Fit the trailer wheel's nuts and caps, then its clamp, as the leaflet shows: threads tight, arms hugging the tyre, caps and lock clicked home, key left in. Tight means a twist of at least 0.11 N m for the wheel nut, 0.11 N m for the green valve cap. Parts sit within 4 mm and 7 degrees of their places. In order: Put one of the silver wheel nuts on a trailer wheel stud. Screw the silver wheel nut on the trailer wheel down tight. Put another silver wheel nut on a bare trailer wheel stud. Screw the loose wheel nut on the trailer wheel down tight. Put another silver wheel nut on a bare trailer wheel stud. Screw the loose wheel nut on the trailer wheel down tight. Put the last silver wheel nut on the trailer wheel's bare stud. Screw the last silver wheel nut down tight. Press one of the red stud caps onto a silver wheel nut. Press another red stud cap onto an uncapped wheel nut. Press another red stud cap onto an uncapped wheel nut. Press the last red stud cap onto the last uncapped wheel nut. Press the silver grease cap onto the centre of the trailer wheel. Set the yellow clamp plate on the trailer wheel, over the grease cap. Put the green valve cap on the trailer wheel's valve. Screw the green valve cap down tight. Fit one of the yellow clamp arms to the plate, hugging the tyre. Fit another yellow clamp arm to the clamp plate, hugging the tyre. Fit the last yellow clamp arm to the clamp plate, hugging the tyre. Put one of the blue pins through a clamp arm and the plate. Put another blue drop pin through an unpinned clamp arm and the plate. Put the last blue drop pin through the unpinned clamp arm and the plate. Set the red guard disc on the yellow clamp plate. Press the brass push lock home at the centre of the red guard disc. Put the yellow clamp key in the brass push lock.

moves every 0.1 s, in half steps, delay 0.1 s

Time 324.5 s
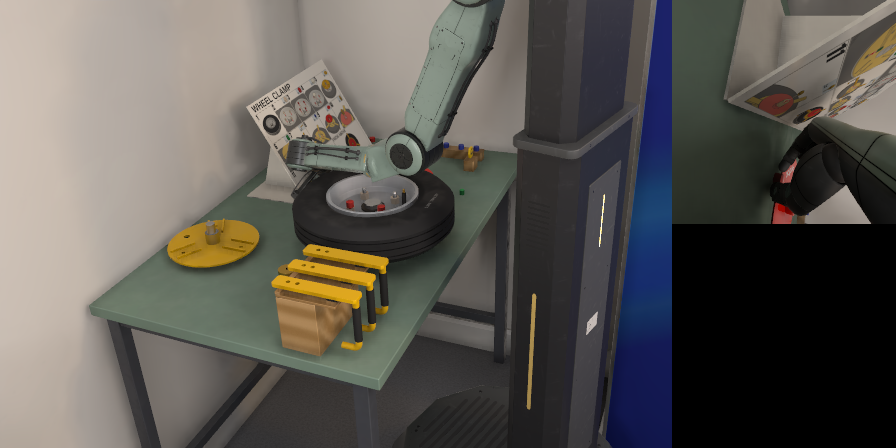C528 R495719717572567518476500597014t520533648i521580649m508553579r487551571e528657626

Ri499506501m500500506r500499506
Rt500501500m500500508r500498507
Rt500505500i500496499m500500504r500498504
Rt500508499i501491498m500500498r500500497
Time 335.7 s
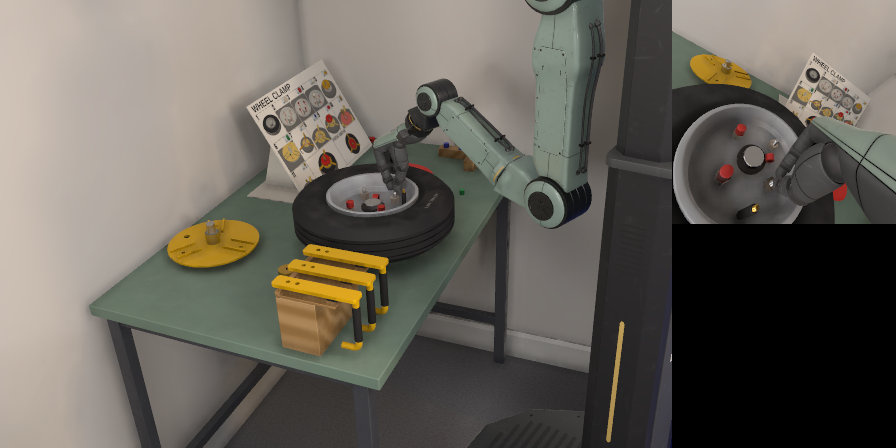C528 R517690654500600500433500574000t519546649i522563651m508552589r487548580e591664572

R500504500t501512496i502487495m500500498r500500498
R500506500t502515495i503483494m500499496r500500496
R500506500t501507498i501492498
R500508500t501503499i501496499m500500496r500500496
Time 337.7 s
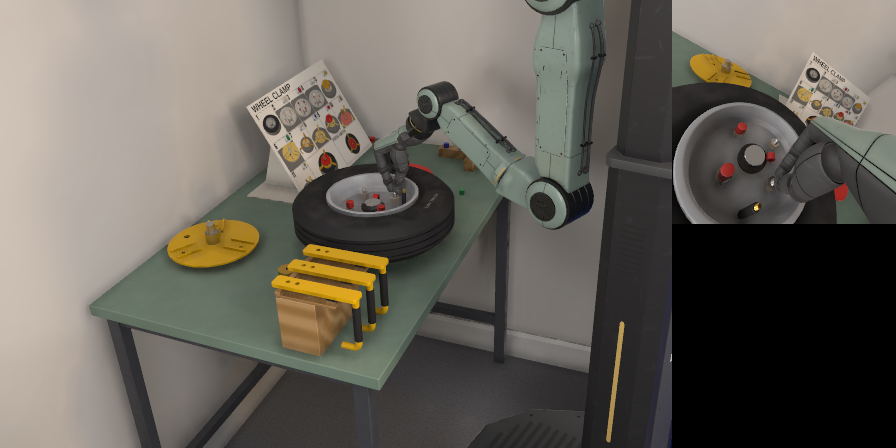C528 R518690654500600500433499574000t518548649i522563650m508552585r487548576e591664571

R499480503499498498500t501499500i500502500
R500486520499490498500t501496500i499505500
R498496540500480500500t500494500i499507500
R490500543500472500500t500491500i499510500
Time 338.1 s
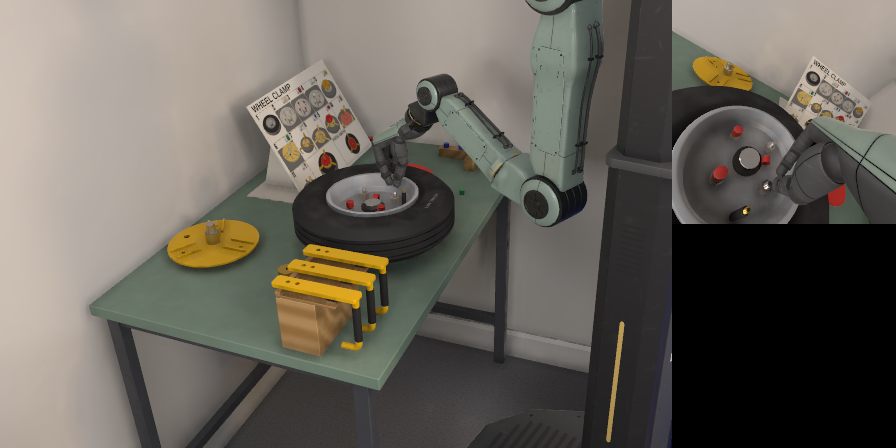C528 R517688658500600500427500568000t519544649i522569650m508552590r487548579e588664576

R484500529500466500500t500489500i499510500
R481498510500464500500
R480498498500464500500
R481500491500464500500
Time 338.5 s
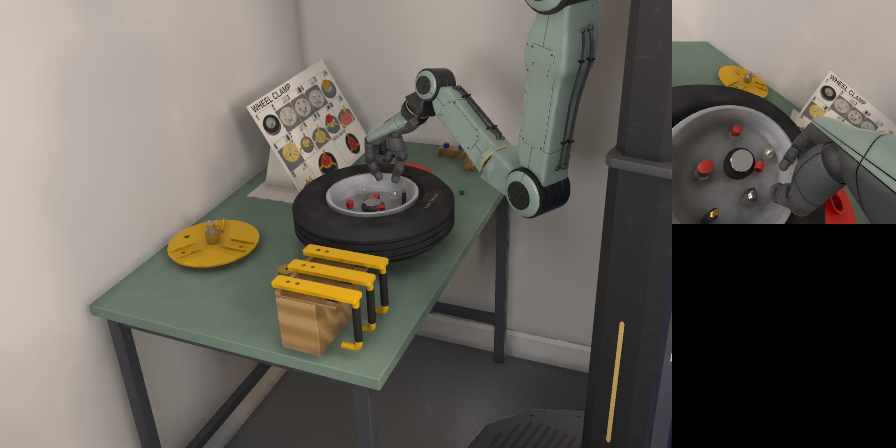C528 R514688662500600500413500550012t519534649i521578650m508552590r487548579e584664583

R483502490498462501500
R485500491498462501500
R487502490500464500500
R491506493500464500500
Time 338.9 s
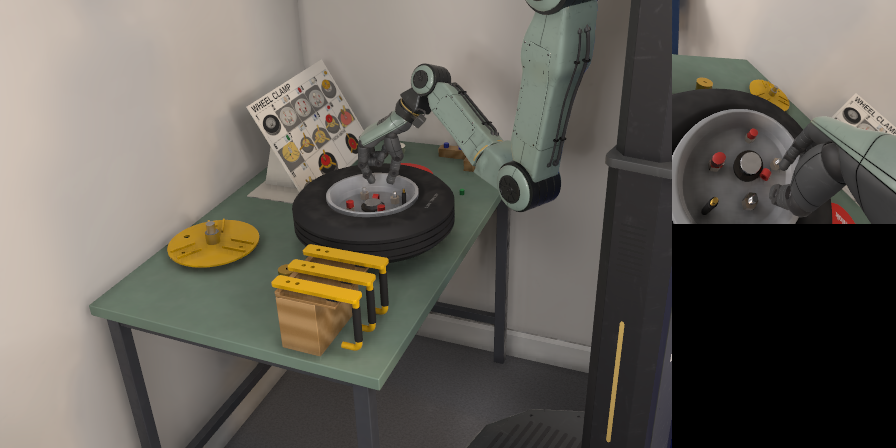C528 R510688660500600500403500523012t519533649i521578650m508552590r487548579e581663588

R493510494498462501500
R497512497498462501500
R497514499498464501500
R498508501500478500500
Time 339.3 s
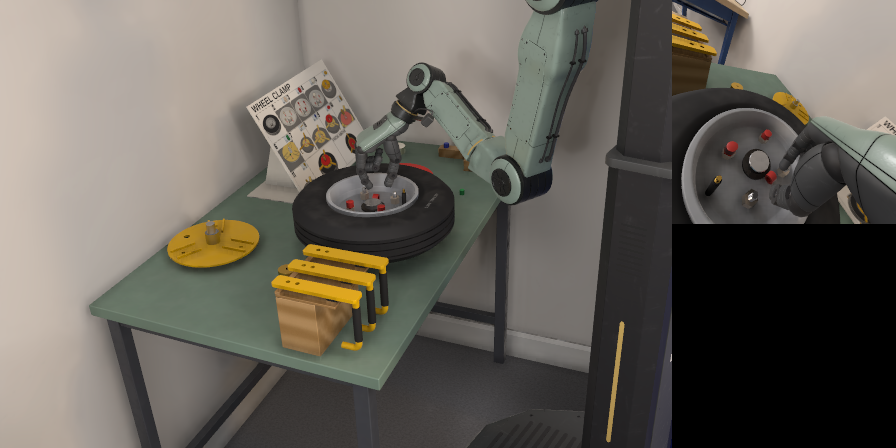C528 R509690658500600500400500494012t519533649i521578650m508552590r487548579e578662594

R500502500500492500500
hold
hold
R497508497
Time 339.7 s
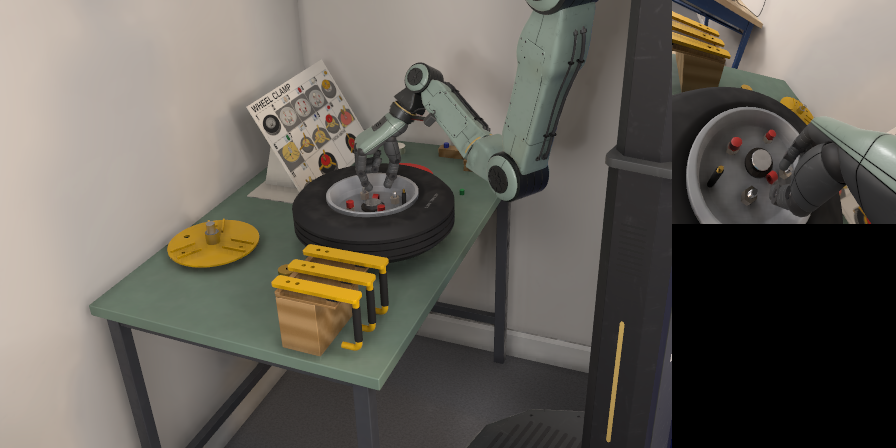C528 R509691658500600500401500487012t519533649i521578650m508552590r487548579e577661596

R491516495
R494518496
R497514499
R500512500
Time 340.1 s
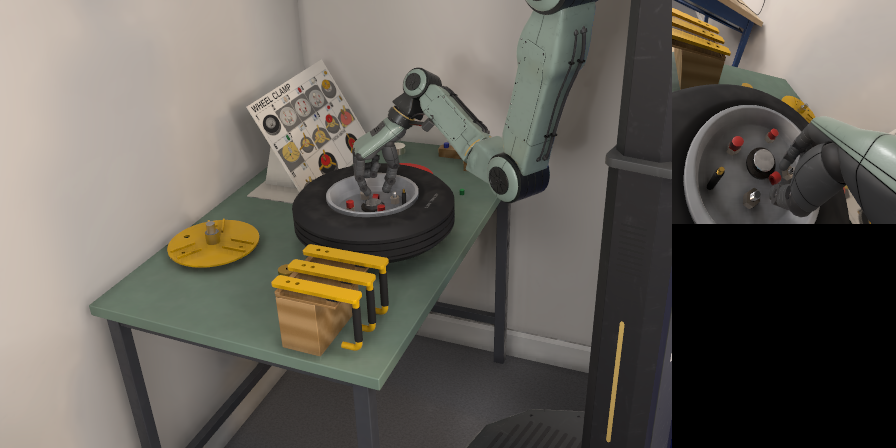C528 R507694658500600500401500487012t519533649i521578650m508552590r487548579e577662595

R500510500
R500510500
R500510500
R500506500
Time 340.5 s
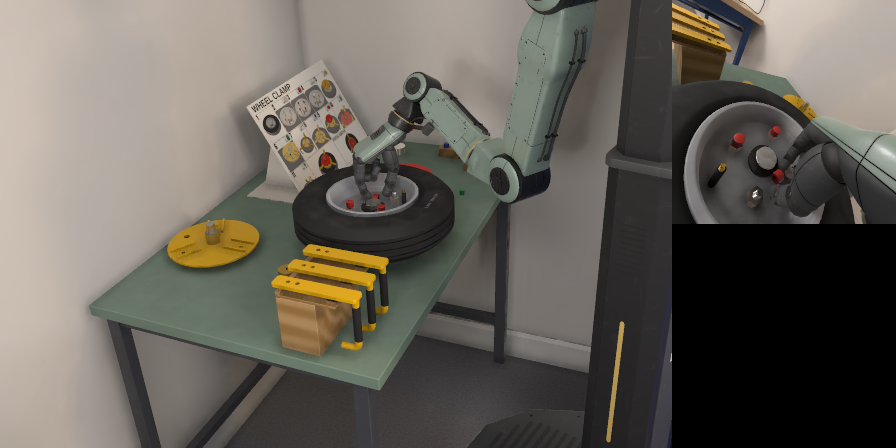C528 R507696658500600500401500487012t519533649i521578650m508552590r487548579e577662595

R500504500
hold
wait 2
Rt500504500i500496500
Rt500505500i500495500
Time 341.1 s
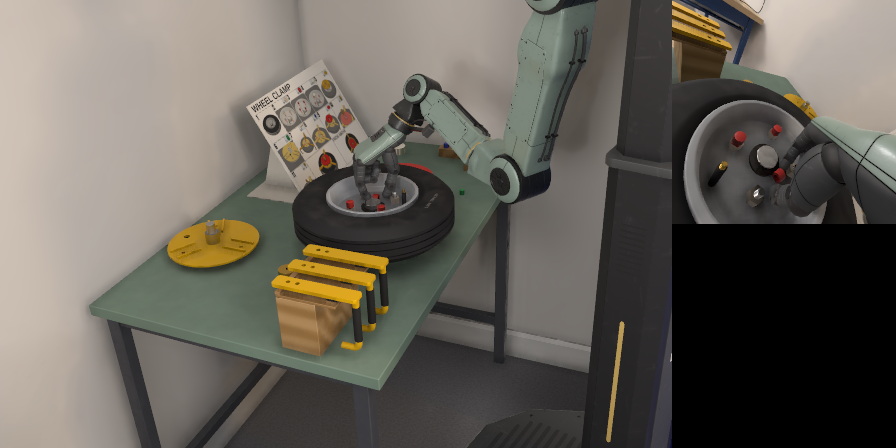C528 R507697658500600500401500487012t519533649i521578650m508552590r487548579e578662595

Rt500505500i500495500
Rt500504500i501494500
Rt500504500i501494500
Rt500504500i501494500
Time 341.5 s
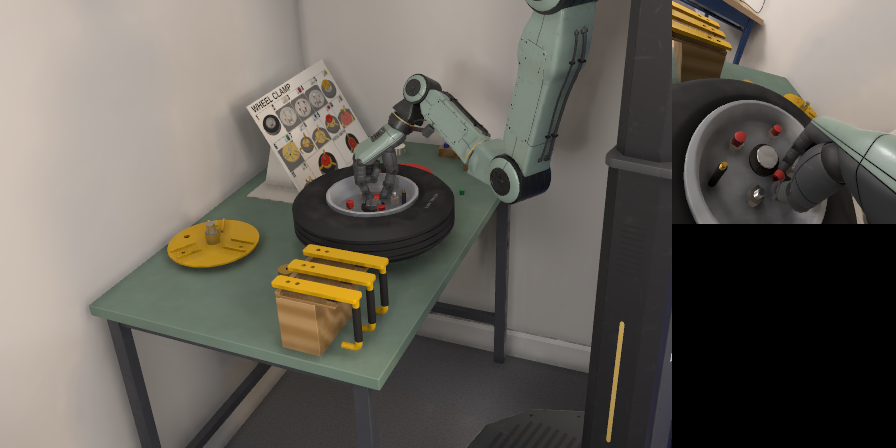C528 R507697658500600500401500487003t519539649i521571651m508552590r487548579e578662594

Rt500501499i500497499
Rt501505498i501494497m500500498r500501498
Ri501495498m500499496r500500496
Rt501504499i500497499
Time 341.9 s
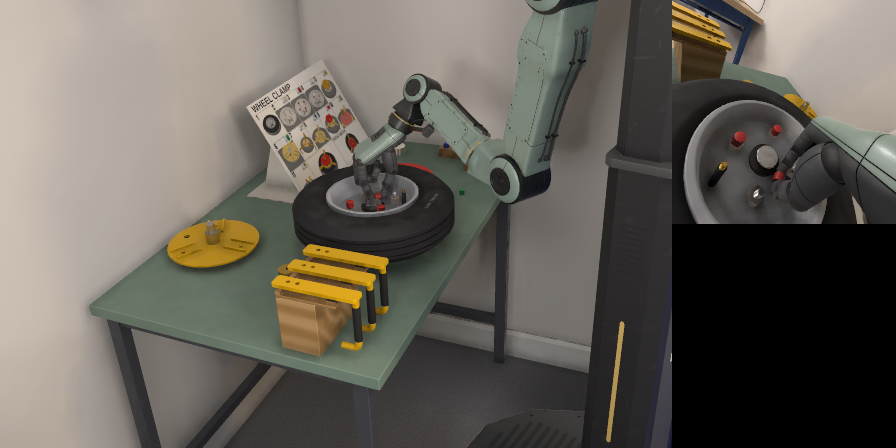C528 R507697658500600500401500487001t519540648i522568650m508552588r487549578e578662594

Ri500498500m500500496r500500497
Rr500501498
Rm500501497r500501498
hold
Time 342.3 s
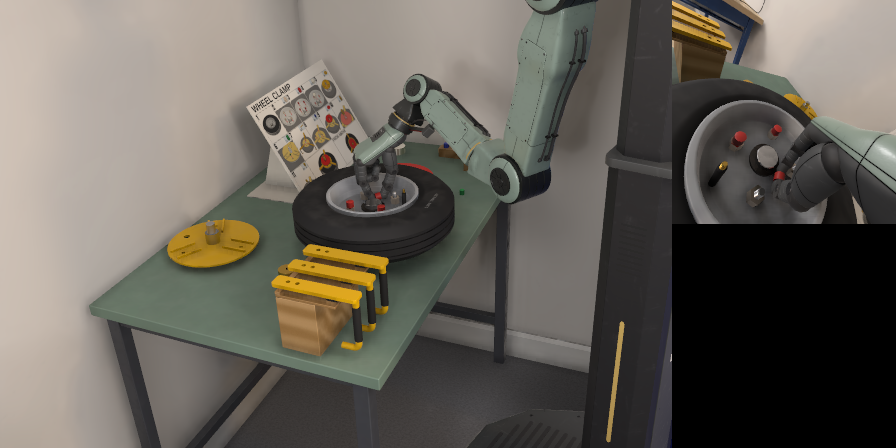C528 R507697658500600500401500487001t519540648i521569650m508552584r487549574e578662594

hold
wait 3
R500496500
R500492500
R500486500
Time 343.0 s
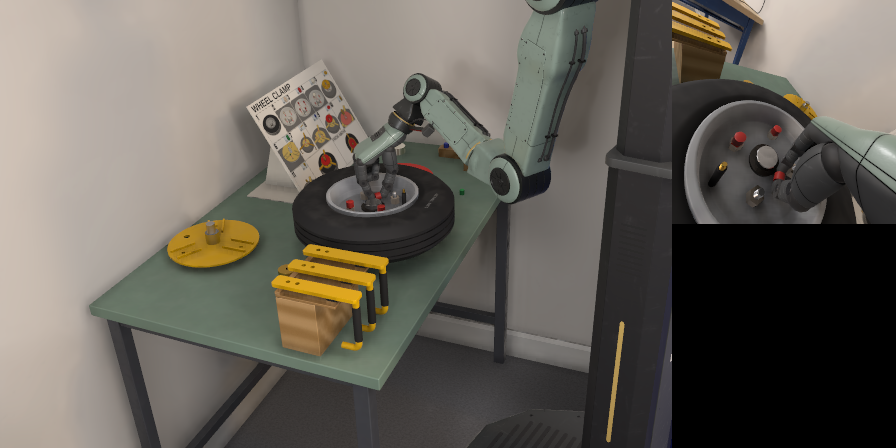C528 R507696658500600500401500487001t519540648i521569650m508553582r487549573e578662595

R500478500
R500468500
R503462501
R512454512500504500500
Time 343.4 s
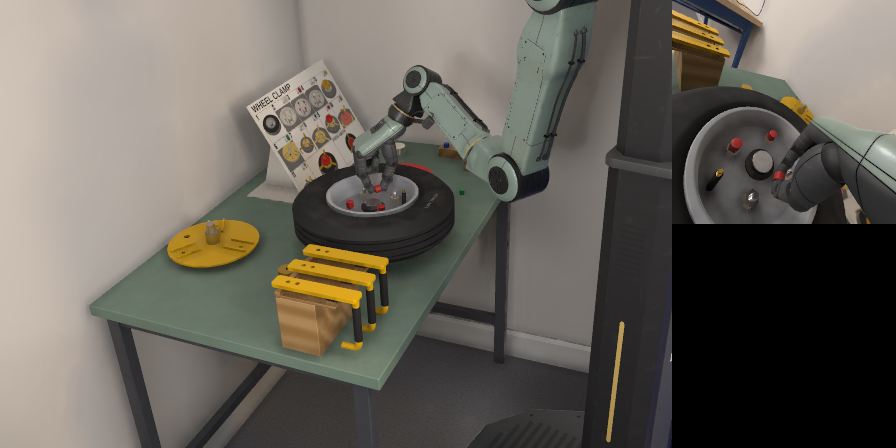C528 R508690658500600500401500487001t519540648i521569650m508553582r487549573e577661596

R524452525499508498500
R546464546499512498500i501496499m500500499
R565480566500514500500t501504499i501495498r500501499
R575492574500514500500t501505499m500500498r500501498
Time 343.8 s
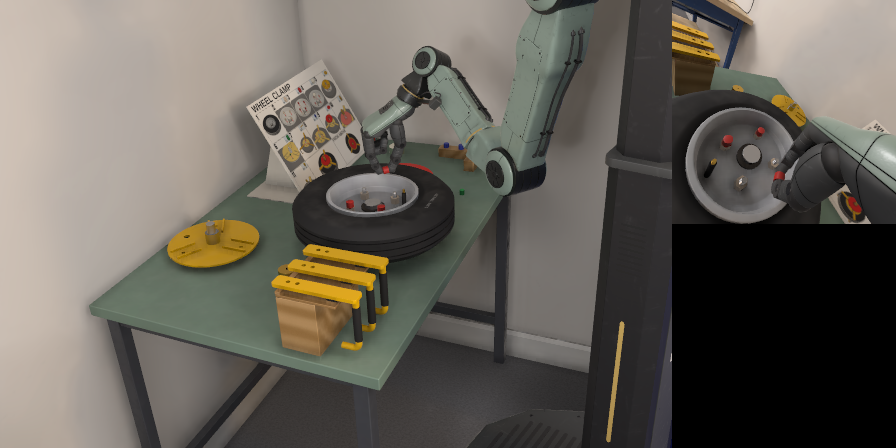C528 R515682665500600500400500494001t519540648i522569650m508553582r487549573e577661600

R577498574500514500500t501506499i501494498m500501497r500501497
R575500574500514500500t501507498m500500497r500501497
R575502574499514498500t501508498i501493498m500500497r500501497
R575502574501514497500m500501497
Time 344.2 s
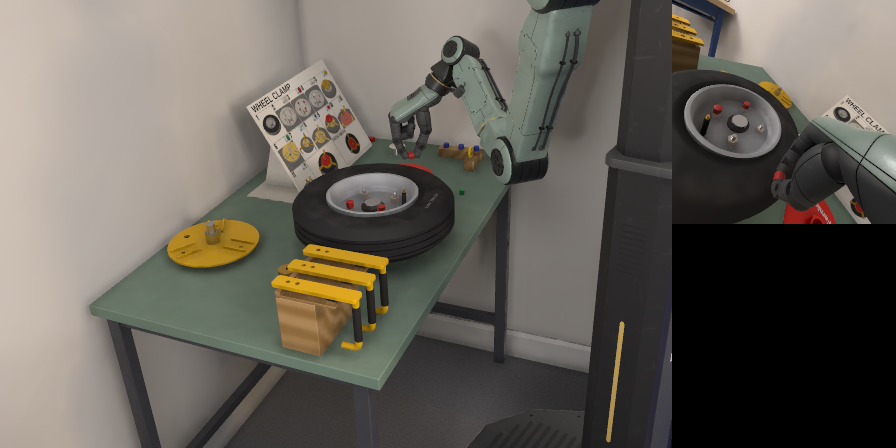C528 R532682682499600500400499505001t519541648i522569650m508553579r487551570e580659608

R575506574501514497500
R575514574502514499500r500500499
R574524573502514499500
R570536568501514497500
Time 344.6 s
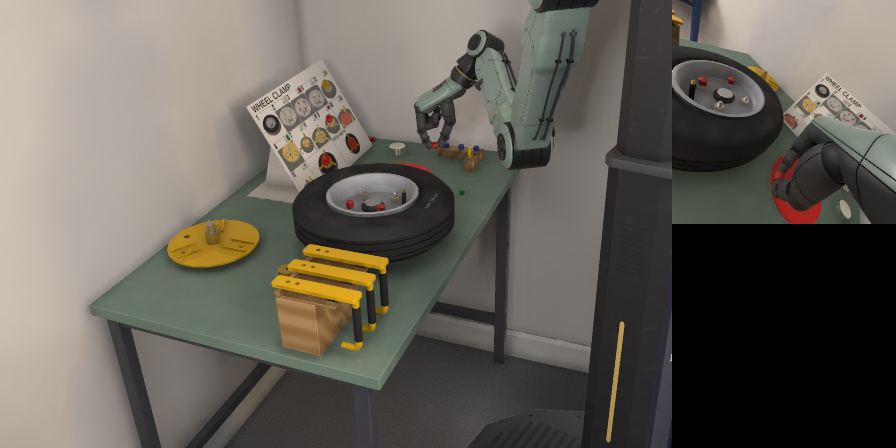C528 R549684698499600499401499515001t519541648i522569650m508554576r487551568e585655617

R565548566501514497500
R557564558502514499500
R550576551502516499500
R537582536504514498500
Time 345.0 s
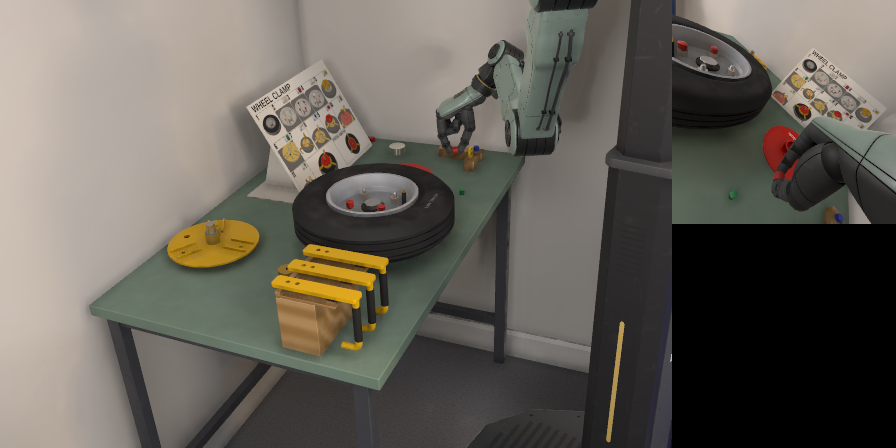C528 R564698713499600498404500528001t519541648i522569650m508554576r487551568e591651625

R523582523504512498500
R511570511502508499500
R504556505502506499500
R500538500
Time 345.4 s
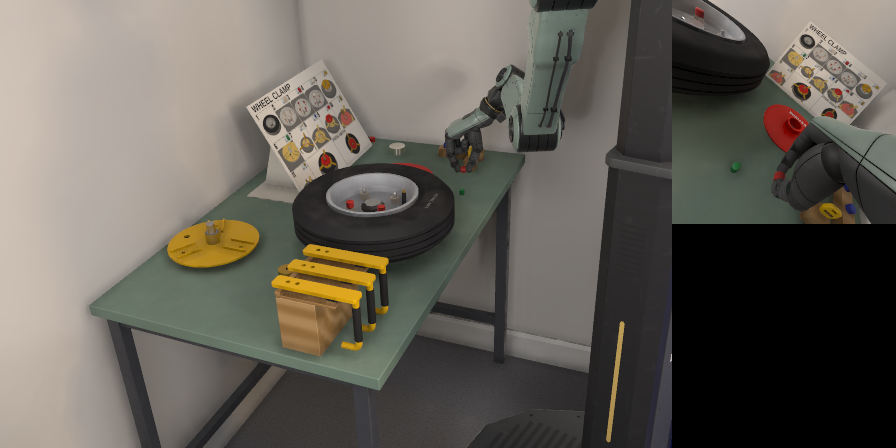C528 R567712717499600499406500533001t519541648i522569650m508554576r487551568e592650627

R499524498
R497514499t502506499i501494498
R497510499502500499500t502503499i500497499r500500501
R500508500t502502499m500499502r500499502
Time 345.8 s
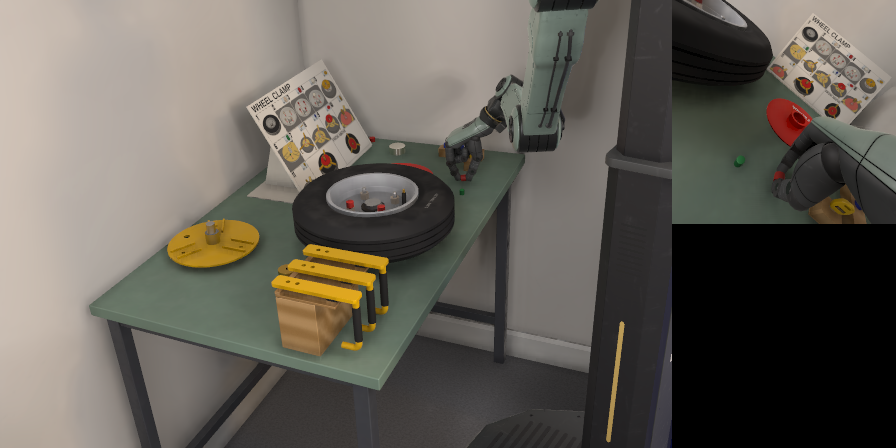C528 R567717717500600500406500534001t520541648i522569650m508554576r487551568e592651626

R500504500t501503499m500499504r500499503
Ri500497499r500499503
Rm500500503
hold
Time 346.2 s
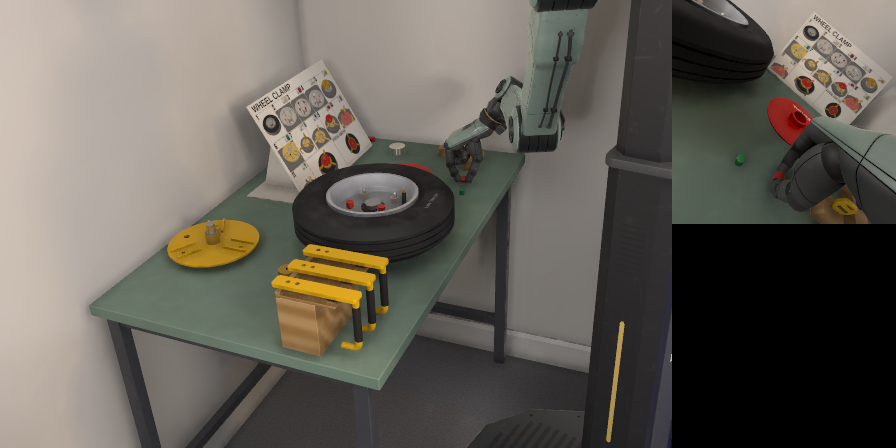C528 R567718717500600500406500534001t520540648i522569650m508553580r487550571e592651626

hold
Rt500502500i500499500
Rt500499500i500499500m500500499
Ri500501500
Rt500499500
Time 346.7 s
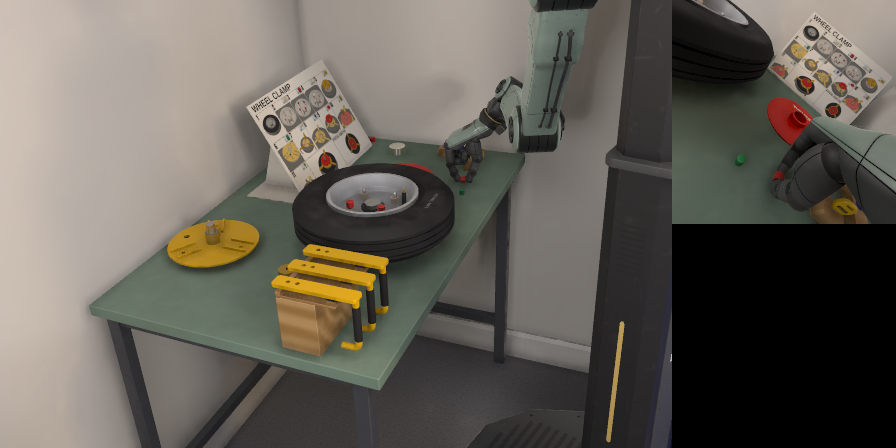C528 R567718717500600500406500534003t520539648i521570650m509553580r487550571e592651626

Rt500499500i500501500
Ri500502500
Rt500495500i499505500m500500501
Rt500494500i499509500m500499504r500499504
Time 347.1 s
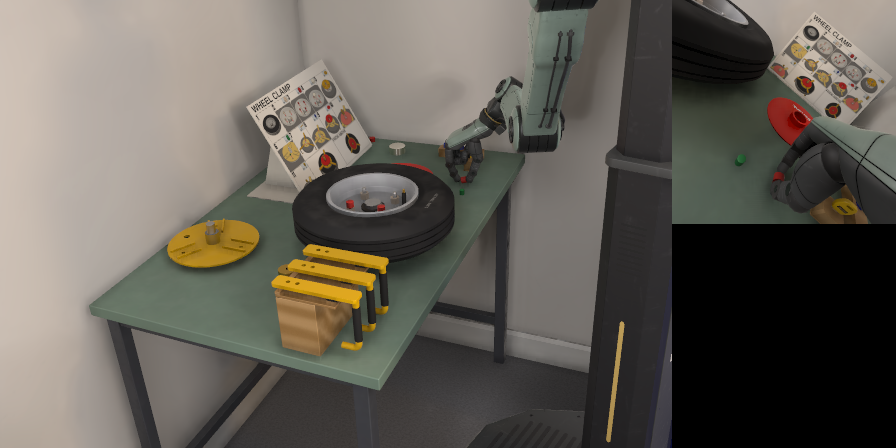C528 R567718717500600500406500534005t520538648i522571650m509553580r487550571e592651626

Rm500499506r500499506
Rm499500506r500499506
Rm499499504
Rm500500503r500500502
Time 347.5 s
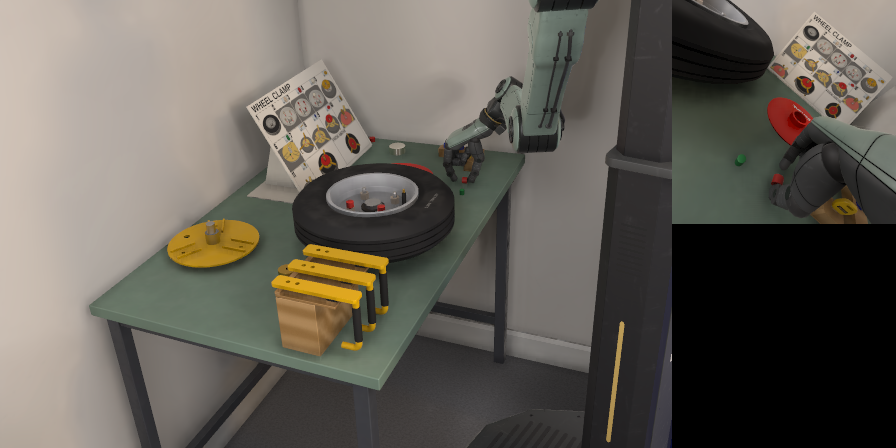C528 R567718717500600500406500534014t520533648i521580650m508552588r487549578e592651626

hold
Rm500501501r500500501
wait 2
R502500499t499497500i499502500
R504498498
R504492498t500498500
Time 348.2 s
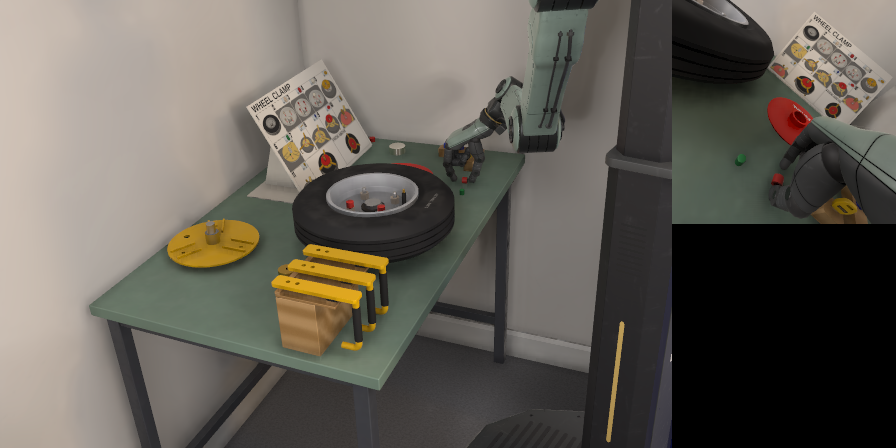C528 R568718717500600500406500534016t519531648i520581650m508553589r487549580e592651626

R504484498t500501500
R502478499
R500474500500502500500i500499500
R499482498506514498500
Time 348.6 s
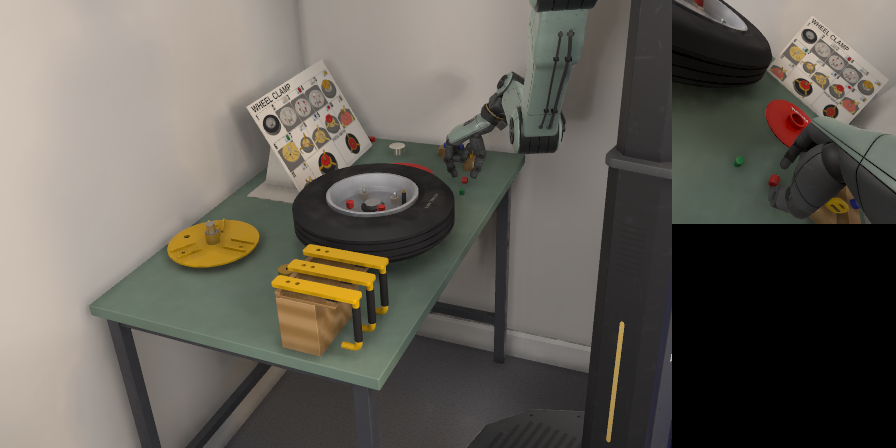C528 R568713717500600500406500535017t519531648i520581650m508553589r487549580e592651625

R498494496511528495500
R498502494512534493500
R497500497512534493500
R496502500512532493500
